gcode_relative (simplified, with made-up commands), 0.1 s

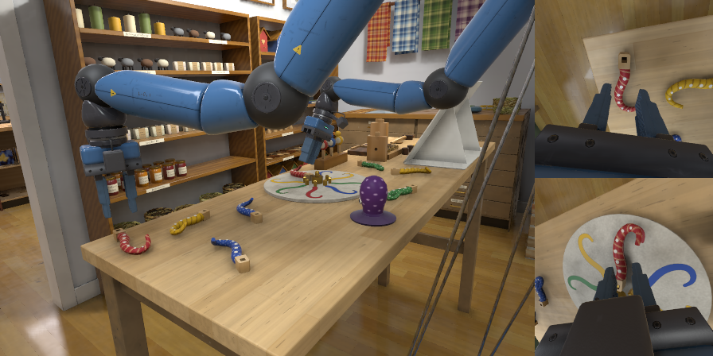R 615 -47 64, 11 39 -92, 16 -92 -37, 24. L 510 529 77, 0 0 -100, -9 -100 0, 35. Base. Camera -167 661 285, 79 -56 -25, -59 -81 -5

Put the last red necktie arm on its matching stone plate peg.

T1 G91 G1 X-5.1 Y-6.9 Z6.9 A-5.2 B1.4 C-0.1 S24.2
